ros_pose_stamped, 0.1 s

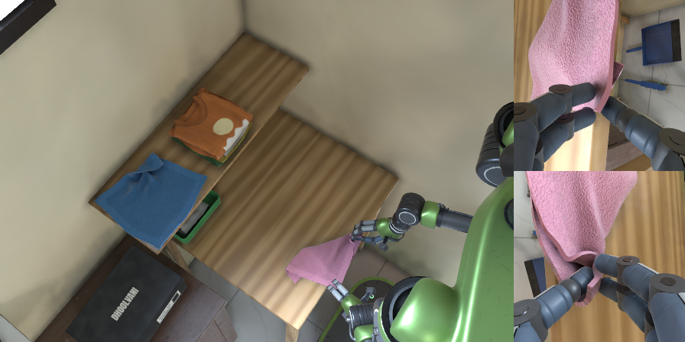R 297 -111 855, 67 38 -64, 69 0 72, 0, tips 0 -11 147, 12 5 147, -12 5 149. L 265 68 818, 72 -32 -61, -64 0 -77, 3, tips 0 9 146, 12 -12 146, -12 -10 147. Base. Camera 183 499 2493, 28 -34 -90, -81 -58 -4
right_pose: {position: {x: 0.2974, y: -0.1107, z: 0.8551}, orientation: {x: 0.585, y: 0.691, z: 0.398, w: 0.146}}
right_gripper: {position: 0.0000}
right_thumb: {thumb_x: 0.0000, thumb_y: -0.0111, thumb_z: 0.1468}
right_index: {index_x: 0.0115, index_y: 0.0049, index_z: 0.1472}
right_middle: {middle_x: -0.0115, middle_y: 0.0053, middle_z: 0.1488}
left_pose: {position: {x: 0.2649, y: 0.0681, z: 0.8182}, orientation: {x: -0.583, y: 0.681, z: -0.400, w: 0.189}}
left_gripper: {position: 0.0025}
left_thumb: {thumb_x: 0.0000, thumb_y: 0.0091, thumb_z: 0.1457}
left_index: {index_x: 0.0115, index_y: -0.0115, index_z: 0.1465}
left_middle: {middle_x: -0.0115, middle_y: -0.0096, middle_z: 0.1466}
base: {forward: 0.0000, left: 0.0000, turn_left: 0.000}

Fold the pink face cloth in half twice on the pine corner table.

right_pose: {position: {x: 0.2972, y: -0.1108, z: 0.8552}, orientation: {x: 0.585, y: 0.691, z: 0.398, w: 0.146}}
right_gripper: {position: 0.0001}
right_thumb: {thumb_x: 0.0000, thumb_y: 0.0062, thumb_z: 0.1390}
right_index: {index_x: 0.0115, index_y: -0.0061, index_z: 0.1420}
right_middle: {middle_x: -0.0115, middle_y: -0.0104, middle_z: 0.1416}
left_pose: {position: {x: 0.2637, y: 0.0678, z: 0.8161}, orientation: {x: -0.583, y: 0.681, z: -0.401, w: 0.189}}
left_gripper: {position: 0.0000}
left_thumb: {thumb_x: 0.0000, thumb_y: 0.0041, thumb_z: 0.1457}
left_index: {index_x: 0.0115, index_y: -0.0065, index_z: 0.1465}
left_middle: {middle_x: -0.0115, middle_y: -0.0046, middle_z: 0.1466}
